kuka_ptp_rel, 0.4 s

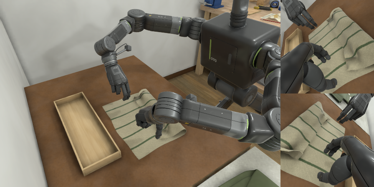R joints 110 38 -103 78 131 -64 -60, 563 -134 69, 0 0 -100, 0 100 0, 50, tips 15 14 125, 24 79 125, 6 79 125, -10 40 66, -21 39 59. L joints 89 35 -68 77 106 -80 -50, 564 118 67, -1 -1 -100, 0 100 -1, 51, tips 15 -14 125, 23 -80 125, 6 -80 126, -10 -40 66, -22 -39 60. Torso joints 174. Base. Camera 843 542 619, -38 -70 -60, -87 50 -3

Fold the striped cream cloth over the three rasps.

R: PTP_REL {A1 -5.29, A2 -10.84, A3 2.42, A4 -23.57, A5 2.04, A6 -7.06, A7 -10.66}
R: GRIP(50.3)
L: PTP_REL {A1 1.59, A2 -10.53, A3 -0.04, A4 -23.72, A5 -0.78, A6 -3.04, A7 -13.28}
